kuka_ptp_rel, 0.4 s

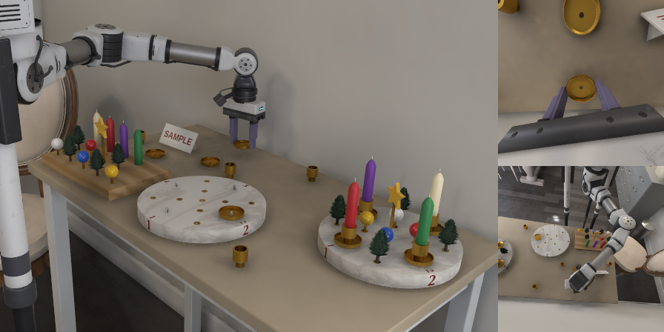R joints -25 92 97 78 87 83 128, 830 -144 43, 1 -1 -100, 0 100 -1, 53. Torso joints 615. Base. Camera -398 -1039 575, 76 54 -37, 59 -80 5

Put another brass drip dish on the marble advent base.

PTP_REL {A1 -0.45, A2 1.40, A3 -2.08, A4 14.14, A5 0.20, A6 1.43, A7 -13.73}
GRIP(42.6)
